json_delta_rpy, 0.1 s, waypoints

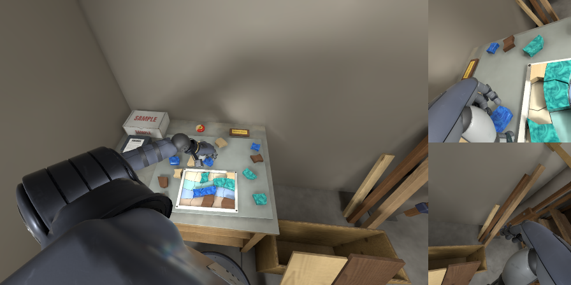R 487 -363 438, 0 0 -100, 100 0 0, 96, tips 15 -12 123, 21 106 124, 4 106 125, -13 107 122, -28 104 102. L 426 355 68, -1 -1 -100, -96 28 0, 33, tips 15 -14 124, 15 -80 126, 7 -44 74, -10 -40 66, -22 -39 59. Head 40 50. Camera 109 50 736, 49 41 -77, 64 -77 0

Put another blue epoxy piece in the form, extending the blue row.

{"right": {"position": {"x": 0.8, "y": 0.3, "z": 0.0}}, "left": {"position": {"x": 26.5, "y": 24.0, "z": -4.4}, "rotation": {"roll": 0.4, "pitch": -0.5, "yaw": 12.1}, "thumb": {"thumb_x": 0.1, "thumb_y": 0.1, "thumb_z": 0.0}, "index": {"index_x": 0.0, "index_y": -0.2, "index_z": 0.0}, "middle": {"middle_x": 0.0, "middle_y": -0.2, "middle_z": -0.4}, "ring": {"ring_x": 0.0, "ring_y": 0.3, "ring_z": -0.7}, "little": {"little_x": 0.3, "little_y": -0.2, "little_z": -0.6}}, "head": {"pan": -0.4, "tilt": 0.0}}
